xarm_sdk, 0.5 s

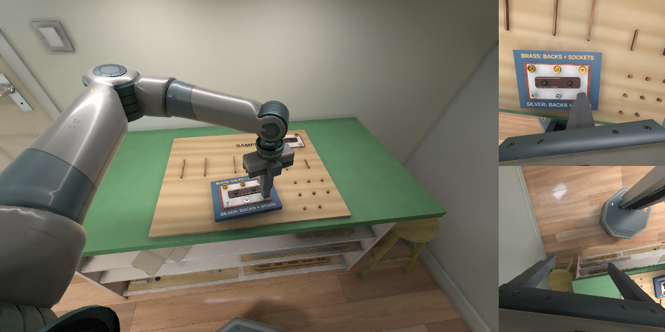R 347 -493 318, 0 0 -100, 0 100 0, 128. L 515 50 54, 0 0 -100, 58 -82 0, 0. Base. Head 12 44. Camera 132 16 546, 70 16 -70, 22 -98 0
right.set_servo_cartesian([347.1, -492.9, 317.9, 179.9, -0.1, 180.0])
right.set_gripper_position(850)
left.set_servo_cartesian([514.6, 49.7, 54.0, -179.9, -0.2, 35.3])
left.set_gripper_position(0)
base.move(0.0, 0.0, 0.0)
head.move(12.5, 44.3)

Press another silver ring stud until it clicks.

right.set_servo_cartesian([346.9, -492.7, 318.7, 179.9, -0.2, 180.0])
left.set_servo_cartesian([489.4, 103.2, 58.2, -180.0, 0.0, 35.3])
base.move(0.3, -0.2, 0.0)
